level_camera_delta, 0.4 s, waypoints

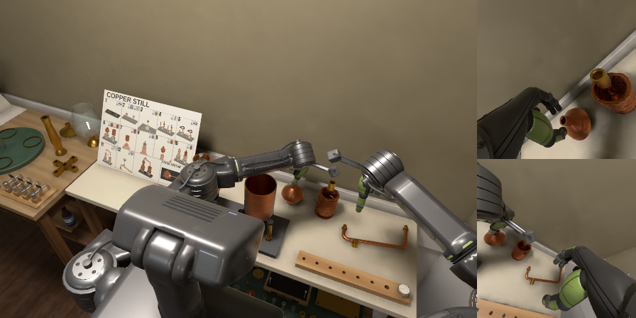R 335 646 572, 1 100 0, 53 0 85, 65, tips 15 7 125, 24 87 125, 6 87 125, -10 41 66, -21 39 60. L 202 790 784, -17 98 7, -39 0 -92, 33, tips 15 -23 125, 23 -70 125, 7 -71 125, -10 -40 66, -21 -39 60. Base. Camera 909, 0 67 74, 100 -1 0

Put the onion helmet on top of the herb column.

R499499501500500500501t500500500m500501500l500500500 L498525501499499501500t500500500i500500500m500500500r500500500l500500500 B500500500
